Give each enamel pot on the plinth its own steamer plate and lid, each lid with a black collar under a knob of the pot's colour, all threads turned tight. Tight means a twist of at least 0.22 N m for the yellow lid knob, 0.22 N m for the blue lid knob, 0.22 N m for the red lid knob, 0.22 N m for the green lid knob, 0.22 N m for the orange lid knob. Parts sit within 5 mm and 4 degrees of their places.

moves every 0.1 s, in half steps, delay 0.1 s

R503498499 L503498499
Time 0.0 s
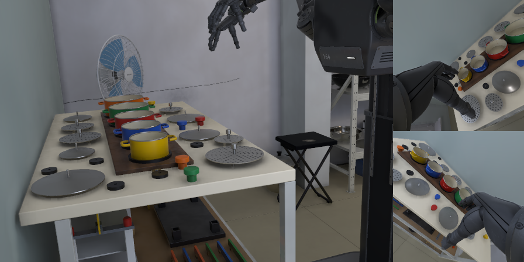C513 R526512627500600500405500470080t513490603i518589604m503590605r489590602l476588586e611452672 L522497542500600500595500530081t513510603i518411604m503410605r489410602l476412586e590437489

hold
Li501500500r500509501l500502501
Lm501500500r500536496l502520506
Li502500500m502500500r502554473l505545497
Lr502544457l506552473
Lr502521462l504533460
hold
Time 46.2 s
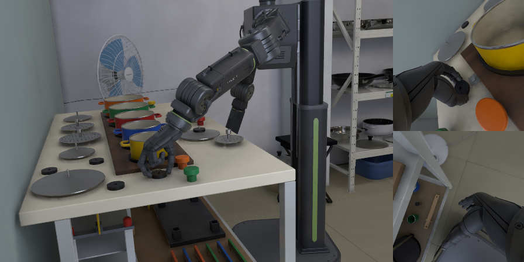C513 R515683725473563427490573568080t513490603i518589604m503590605r489590602l476588586e553569731 L471578477500600500596500526033t513483604i520438605m505436605r492466553l482467548e542510532

Lm500508498r500500498l500500498
Lr500500498l500500498
hold
L501490503500498500500t501486497i499506499r500500498l500500498
L502466505500494500500
L501434515500486500500t501488498i499505499m500506499r499499498l500499498
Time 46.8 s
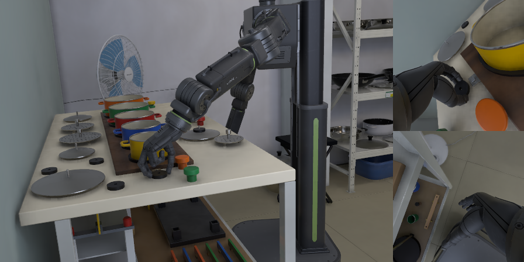C513 R515683725473564427490573568080t513490603i518589604m503590605r489590602l476588586e553569731 L471577477500600500596500527032t512483604i520439605m505438605r492466549l482466544e544509531

L498404535499478502500t501490499i500504500m500505499
L495392564499474502500t501489498i500505499
L492398588499472502500t502487498i499506499m500507498r500499499
L490412602500470500500t502486497i499507499
L486430605500472500500r500499499
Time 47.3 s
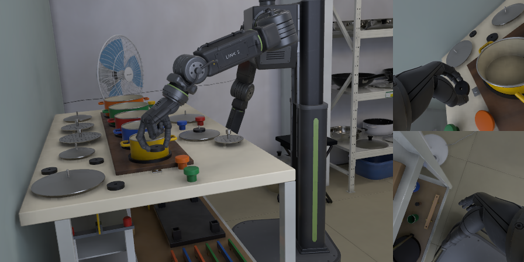C513 R515683725473563427490573568080t513490603i518589604m503590605r489590602l476588586e553569731 L470559488500600500591500542032t513483604i520439605m505438605r492465547l482465543e559498527

L488446595499476502500t501486497r500499499
L489462579499484502500
L496476554
L498488531
hold
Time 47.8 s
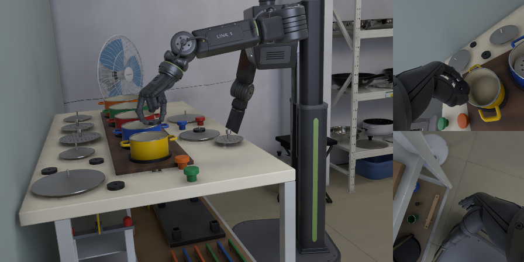C513 R515683725473564427490573568080t513490603i518589604m503590605r489590602l476588586e553569731 L468550503499600499585501553032t513483604i520439606m505438605r492464547l482465543e562496527

Lt501490498i499505499m500505499
hold
hold
hold
B500500494
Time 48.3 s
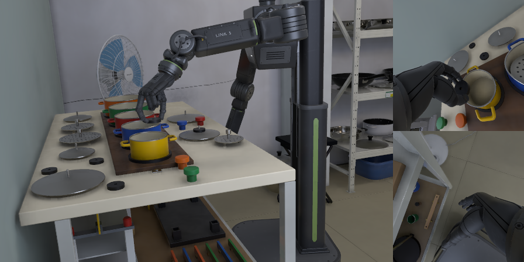C513 R515683725473564427490573568080t513490603i518589604m503590605r489590602l476588586e553569731 L467550505500600499584501553032t513483604i520439605m505437605r492464547l482465543e562496527

B501499484
B502497472
B503496461
L501496504500500500500 B503495451
B503494443
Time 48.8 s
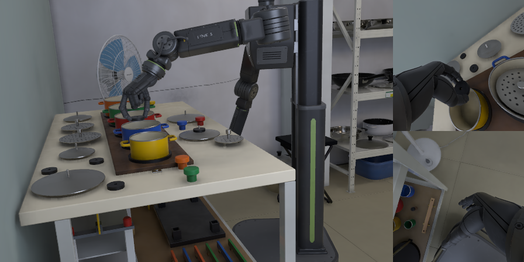C513 R522683734465564431498573568080t513490603i518589604m503590605r489590602l476588586e561569736 L449550521500600499590501543032t513483604i520439605m505437605r492464547l482465543e546496532

B504493436
B504493430
B504493425
B505493422
B505492422
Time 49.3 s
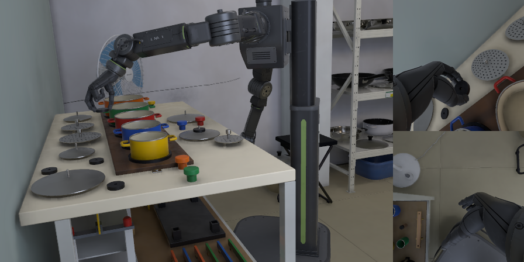C513 R541683750450564441514573567080t513490603i518589604m503590605r489590602l476588586e577569742 L419550560500600500598500521032t513483604i520439605m505437605r492464547l482465543e519496546

B504492424
B504493426
B504493430
B504494437
B504495445
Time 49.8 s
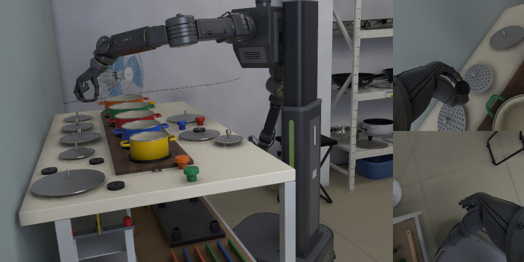C513 R569683763435563459534573559080t513490603i518589604m503590605r489590602l476588586e603569745 L396550618499600500600500490032t513483604i520439605m505437605r492464547l482465543e484496578

B503496453
B502496463
B501497475
B501498486
hold
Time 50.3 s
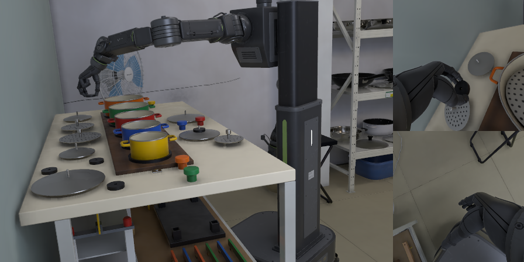C513 R581683766430563467540573555080t513490603i518589604m503590605r489590602l476588586e612569743 L392550643499600500598501479032t513483604i520439605m505437605r492464547l482465543e475496591

hold
hold
hold
hold
L494486511
L482482521500498500500
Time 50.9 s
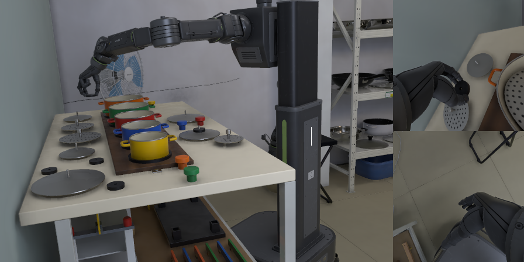C513 R581683766430564467541573555080t513490603i518589604m503590605r489590602l476588586e612569743 L392550644499600500598501478032t513483604i520439605m505437605r492464547l482465543e474496593

L458498542
L438522563500496500500
L424544577500494500500
L420554582500494500500t500488498i499506499m500506499
L426556578499494502500t500487497m500507498
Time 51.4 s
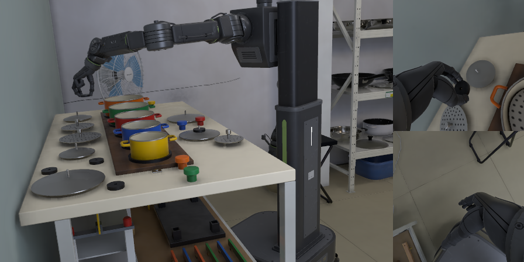C513 R581683766430564467541573555080t513490603i518589604m503590605r489590602l476588586e612569743 L382552653500600500598500480032t513483604i520439605m505437605r492464547l482465543e466500604

L436554569t500486497i499507498
L453550549499496502500t501486497
L472544531
L486532514
L496520505
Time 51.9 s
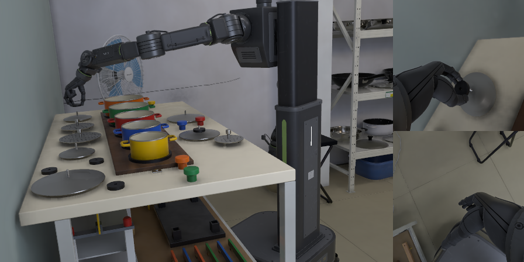C513 R581683766430564467541573555080t513490603i518589604m503590605r489590602l476588586e612569743 L370563666501600500599499483032t512483604i520439605m505438605r492464547l482465543e458507626

Lt501490499i500504500m500505499
hold
L502498501499500502500
Li499505499
hold
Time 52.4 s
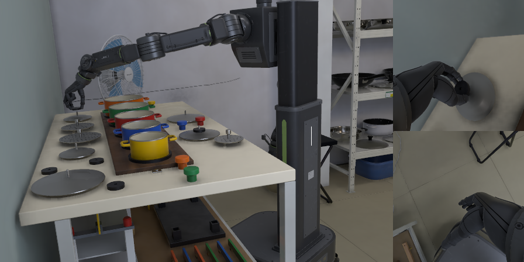C513 R581683766430564467541573555080t513490603i518589604m503590605r489590602l476588586e613569743 L369566666500600500599500483032t512483605i520439606m505437605r492464547l482465543e457509628

hold
L504498499
L506498502
L507500505
L505504504
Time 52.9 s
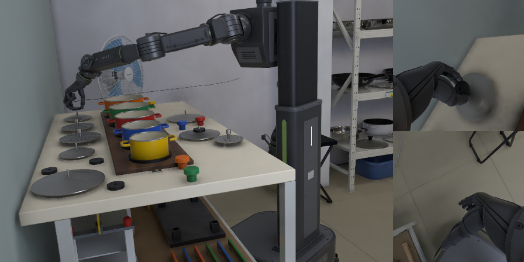C513 R581683766430564467541573555080t513490603i518589604m503590605r489590602l476588586e612569743 L369566666500600500599500483032t512483605i520439605m505437605r492464547l482465543e458509628

L504510501
L504512499t502490498
L504514499
L503512499
L503512499
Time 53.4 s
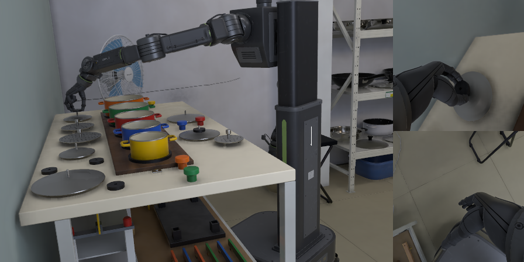C513 R581683766430564467541573555080t513490603i518589604m503590605r489590602l476588586e612569743 L369568667500600500599500483032t513483605i520439605m505438605r492464547l482465543e458510628

L503516499t501488498
L503518499t501487497i499506498m500506498
L502514501t501490498i499504499m500505499
L504510501t500491498
L504506501
